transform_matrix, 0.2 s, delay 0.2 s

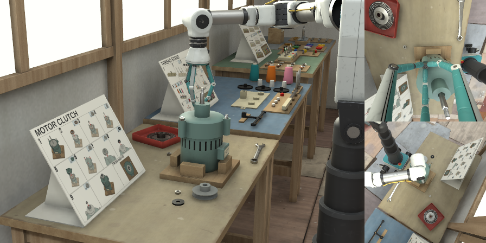R 518 -273 220, 0 1 -100, -82 58 0, 12, tips 0 -12 199, 11 6 199, -11 6 199. Base. Camera 59 1417 696, 28 -91 -29, -96 -29 1
matrix: -0.577 -0.817 0.002 0.518 -0.817 0.577 0.006 -0.273 -0.006 0.002 -1.000 0.220; gripper: 0.012; thumb: 0.000 -0.012 0.199; index: 0.011 0.006 0.199; middle: -0.011 0.006 0.199
base: 0.000 0.000 0.000

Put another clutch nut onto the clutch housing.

matrix: -1.000 -0.009 0.006 0.518 -0.009 1.000 0.003 -0.274 -0.006 0.003 -1.000 0.220; gripper: 0.000; thumb: 0.000 -0.003 0.197; index: -0.002 0.001 0.194; middle: 0.002 -0.001 0.194
